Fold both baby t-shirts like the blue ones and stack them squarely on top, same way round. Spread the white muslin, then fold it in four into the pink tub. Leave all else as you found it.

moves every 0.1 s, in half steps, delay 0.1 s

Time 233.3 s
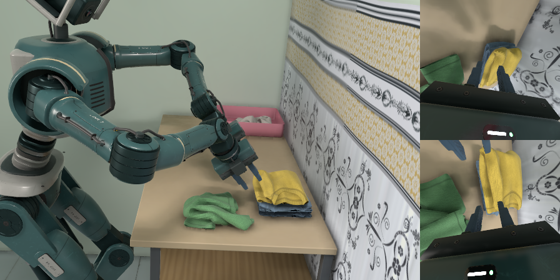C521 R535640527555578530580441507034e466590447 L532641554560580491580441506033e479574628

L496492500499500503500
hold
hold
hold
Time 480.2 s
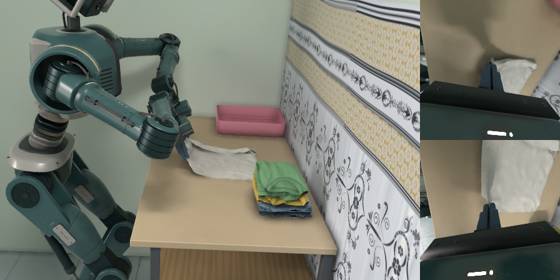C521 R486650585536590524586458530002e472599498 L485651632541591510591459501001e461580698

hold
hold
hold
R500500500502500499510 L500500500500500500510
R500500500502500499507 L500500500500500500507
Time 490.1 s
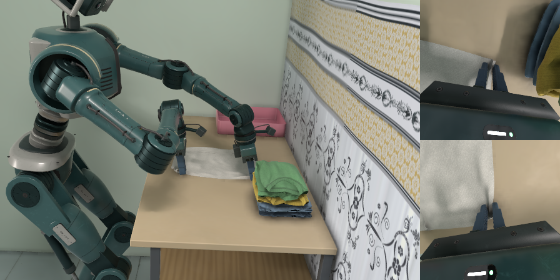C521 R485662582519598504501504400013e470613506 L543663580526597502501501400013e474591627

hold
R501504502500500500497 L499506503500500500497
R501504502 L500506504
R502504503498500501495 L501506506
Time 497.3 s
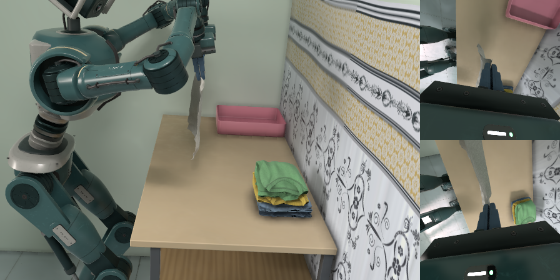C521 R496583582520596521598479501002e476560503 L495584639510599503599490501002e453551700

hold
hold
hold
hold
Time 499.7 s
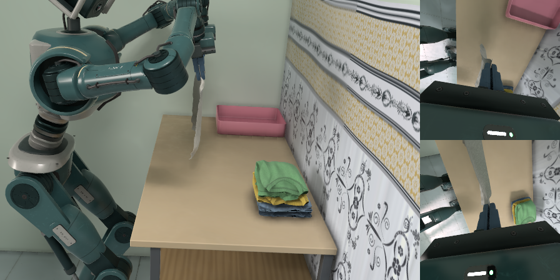C521 R496583582520596521598479501002e476560503 L495584639510599503599490501002e453551700

hold
hold
R479508501499500503500 L480508503503498501500
R460516503499500505500 L460516503507498503500e487496510
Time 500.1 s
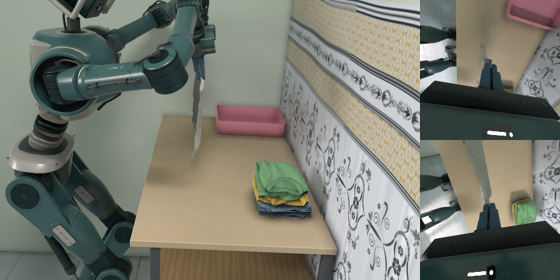C521 R496583582520596521598479501002e476560503 L495584639510599503599490501002e453551700

R453520503498500508500 L452520506508500505500e486494511
R458522504498500508500 L458522504508500505500e486490508
R467524504498502508500 L467526504508500505500e487486506
R472526503497500507500 L473526502508498505500e491488501
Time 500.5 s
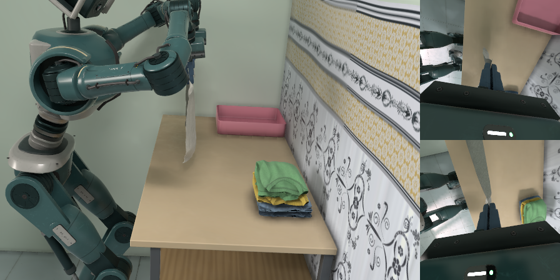C521 R486588583515597519599485500002e476561503 L485589640507599509600493501002e450549702

R480526503497500507500 L480526503507498507500
R488528503498500508500 L488526503506500506500
R497530502 L497530502
R504530502499500503500 L504530502501500502500
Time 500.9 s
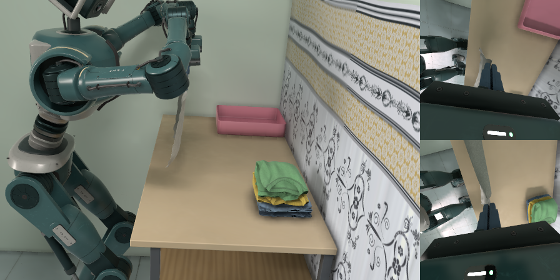C521 R483593583510598518599490501002e476563503 L482594641504599513600496501002e450549701

R508532502499500503500 L508532502
R513534502 L511534503
R514536501 L513536502
R515536502 L517536501
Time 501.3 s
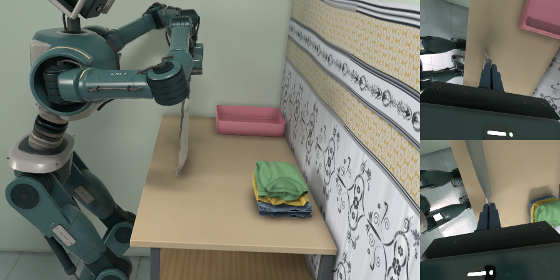C521 R485600584509598517600491501002e477567503 L484601641503599514600497501002e451552702

R517536501501500502500 L520536502498500501500
R522536501499500503500 L522536501497500502500
R529536501 L526536500497500502500
R532536502 L531536500495500503500
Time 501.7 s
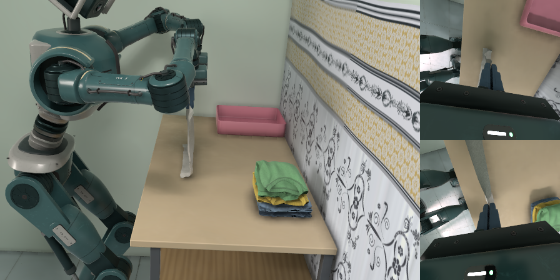C521 R489608584507598517600492501002e478571503 L488609642502599512600498501002e453556702

R536536501499500503500 L536536501495500503500e512514493
R539538502 L539536502495500503500
R543538502 L542536500495500503500
R543538502500500500500 L545538501
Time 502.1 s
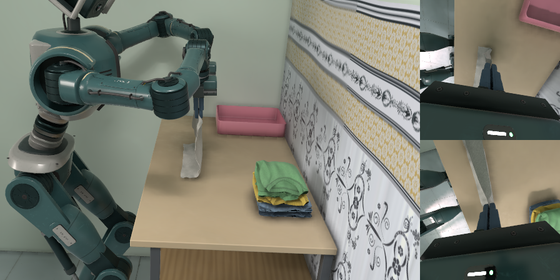C521 R497616584506598517600494501002e478576504 L496616642499600509600500501002e456560701

R546538502498500501500 L547538500497500502500
R548538501499500503500 L548538501495500503500
R548538501 L548538501495500503500
R548538501 L548538501497500502500
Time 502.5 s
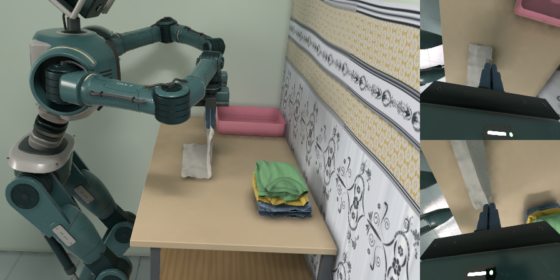C521 R506624584504599516600496501002e479580506 L505625642497600506600503501002e460565698

R548540501498500501500 L548540501497500502500
R548540501 L547540500495500503500
R544540503499500503500 L545540501495500503500
R546540502 L547540500495500503500
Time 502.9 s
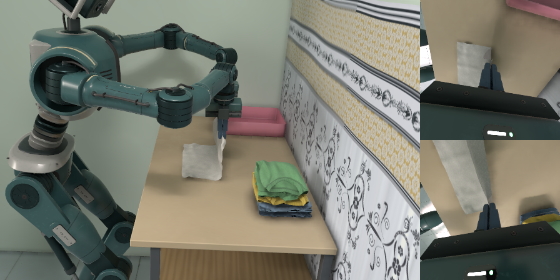C521 R516632585503599515600497501002e481584510 L515633642494600503600506501002e464570693

R545542501499500503500 L547542500496500505500
R545544501 L547542500496500505500
R546542502 L548542501495500503500
R548542501499500503500 L548542501495498503500
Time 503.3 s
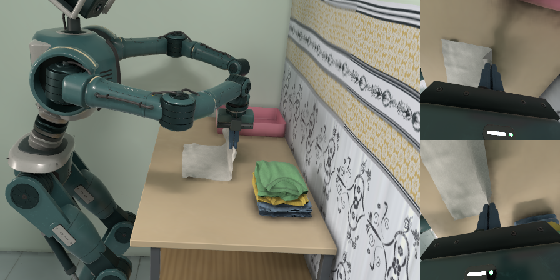C521 R527642585501599515600499501002e482588517 L526643643490600499600510501002e470577685

R549542500 L548544501495498503500
R550546502499500503500 L549546500495500503500
R550546502 L552546501495500503500
R546542502498500501500 L548540499496500505500
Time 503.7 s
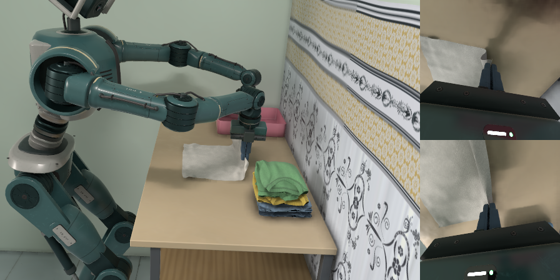C521 R536650585498599514600501501002e483591524 L535651643488599496599512501002e473583677

R529526501 L529526498
R510510501
hold
L501498502
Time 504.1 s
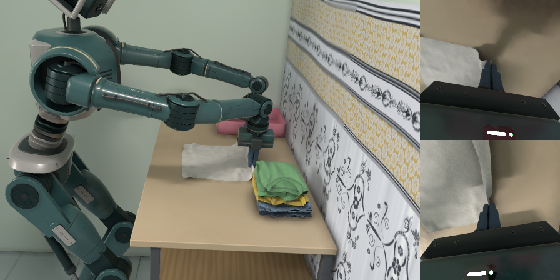C521 R541655586498599514600502501002e484593532 L540656643486599494599514501002e477588665

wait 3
R500498500
L500498500
hold
hold
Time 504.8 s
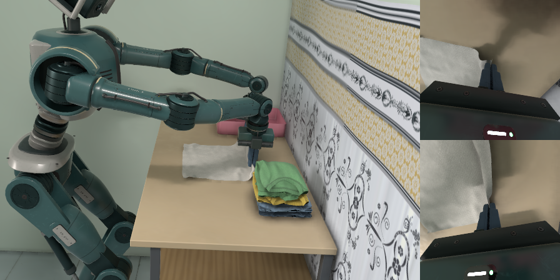C521 R541655586498599514600501501002e484593532 L540656643486599495599514501002e476588665

hold
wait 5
R509506499 L509508499499500498500
R516512500 L516514500500500496500
R517514501 L516514500500500496500
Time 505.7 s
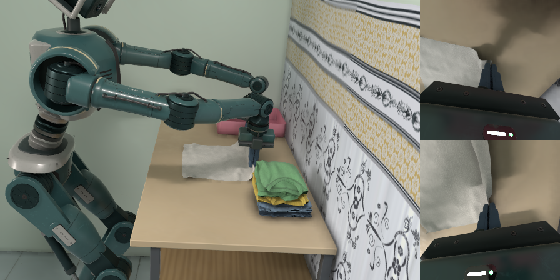C521 R542655586498599514600502501002e484593532 L541656643487599494599513501002e477588664

R514510501500502500510 L514510501500500496507
R510504501500500500507 L512506500500500496500
R510502501499500498513 L509502499500500496509
R508500502 L507500500500500496500
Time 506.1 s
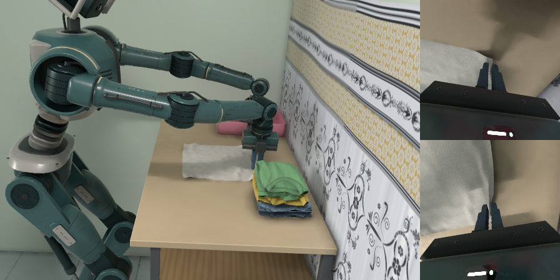C521 R545657586498599514600502501008e484594537 L544658643490599494599510501012e477590661

R507500500501500497511 L507500500500500496508
R506500499 L506500499501500497500
R506500499500500500508 L504500500502500496507
R504500500500500500500 L504500500
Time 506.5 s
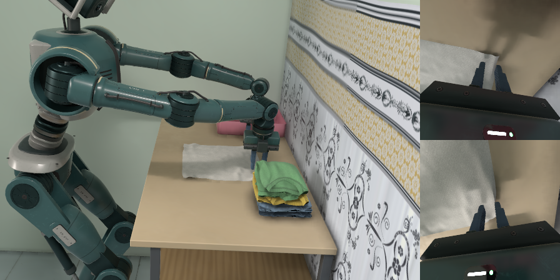C521 R546657586499599514600501501027e484593538 L545658643492600494600508501027e477590661

R505498501 L505498501500500496500
R506492499501500497500 L506492499500500496500
R506484499 L507484500501500495500
R506472494 L507472500504500495500
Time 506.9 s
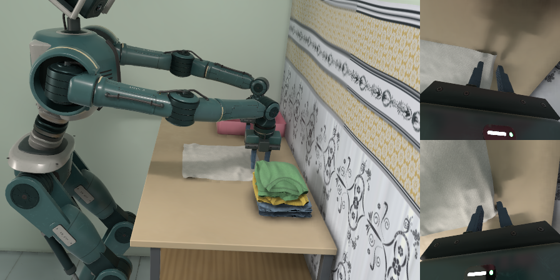C521 R547656586500599514600500501030e484593540 L547657643496600495600504501029e477589662

R506462494499500498500 L507462500504500495500
R507452493 L507452500504500495500
R507452493 L505452501502500496500e501466509
R506468494 L503468501
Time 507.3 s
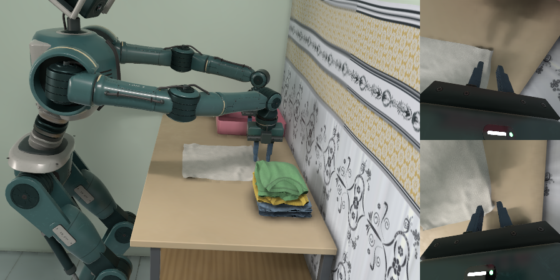C521 R549648584501599514600499501030e484589538 L548649643499600498600501501029e477585664

hold
R500500500500500500500 L500500500500500500500
R500500500
L500500500
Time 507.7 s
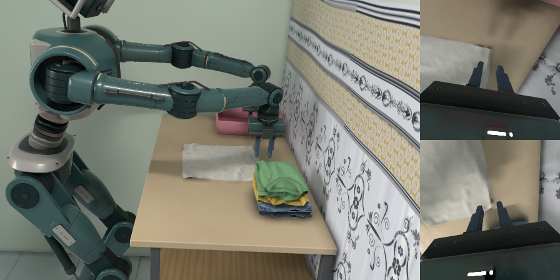C521 R549645584501599514600499501030e485587538 L548646643500600498600500501029e477582665

hold
hold
L500502500
R500502500
hold
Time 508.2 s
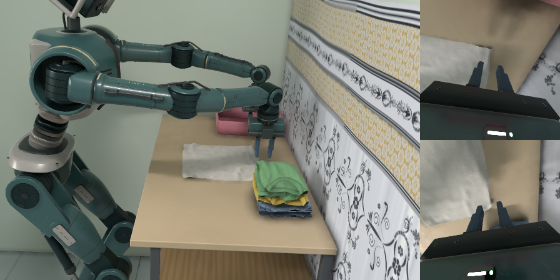C521 R549645584501599514600499501030e485587538 L548647643500600498600500501029e477582665

hold
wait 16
R499510498 L500510500
R498520497499500503497 L498522501
R500530496 L496532500499500503500
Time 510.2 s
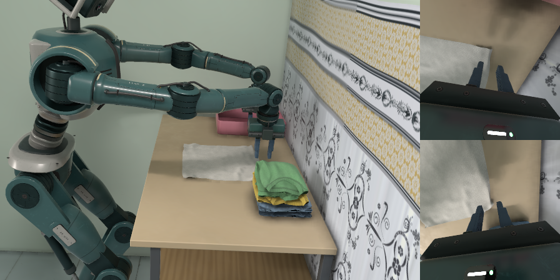C521 R549647584501599514600499501030e485587538 L548648643500600498600500501029e477582665

R499534498499500503500 L495534503499500503497
R498538497 L494536501499500503500
R498538497499500503500 L495538503498500501500
R500538496 L496538500498500501500
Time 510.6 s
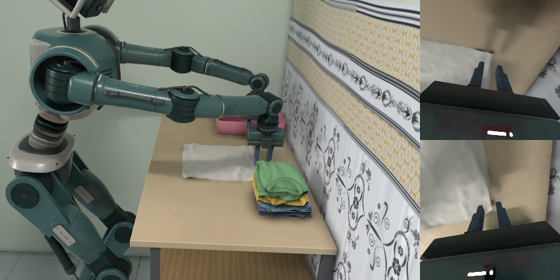C521 R549654583499599513600501501027e484591540 L547655644498600497600502501026e477586664

R498534497499500503500 L495536503
R498530497498500504500 L497530502499500503500
R499524498 L497524502
R500514500 L499514498
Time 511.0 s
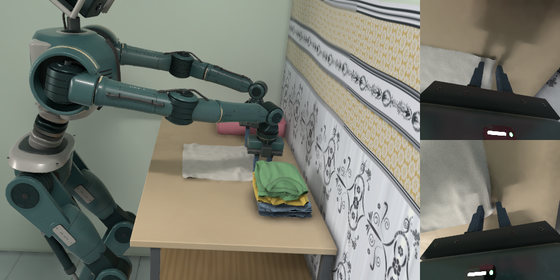C521 R548661582496599512600504501027e483594544 L546662644497600496600503501026e476590663

R501506497
L500500500
hold
hold
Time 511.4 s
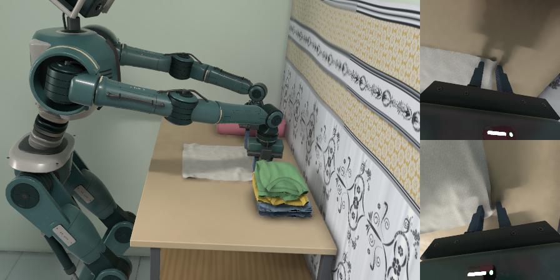C521 R548662582497599512600503501027e483594546 L546663644497600496600503501026e476591662

L500502500
R500502500 L500504500
hold
hold
R500502500
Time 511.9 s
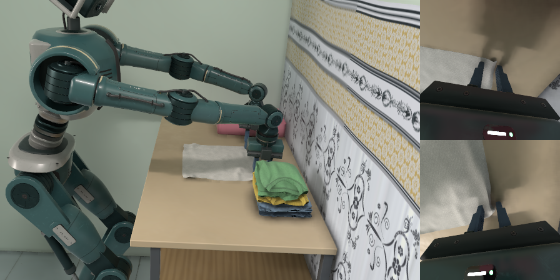C521 R548662582497599512600503501027e483594546 L546664644497600496600503501026e476591662

hold
hold
L500504500
L500506500
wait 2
R501502502
